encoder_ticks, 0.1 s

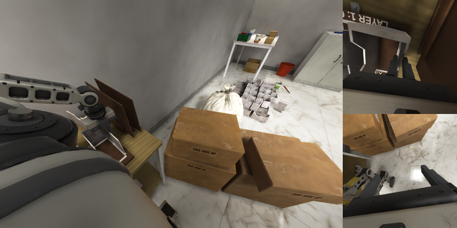R joints 114 114 -85 140 -78 92 -172, 267 -363 289, 37 14 -92, 36 -93 0, 110. L joints 59 117 -94 122 85 -57 96, 184 488 85, -2 -1 -100, 100 0 -2, 14. Torso joints 363. Base. Head 38 43. Camera 105 51 521, 58 45 -68, 62 -79 0
3342,3346,1085,3646,1165,3091,86,110,2720,3381,982,3440,3021,1399,3141,14,363,0,0,2048,2481,2538

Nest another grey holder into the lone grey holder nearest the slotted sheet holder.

3343,3347,1085,3646,1165,3091,86,110,2727,3419,1040,3462,3063,1344,3120,14,363,0,0,2048,2481,2538
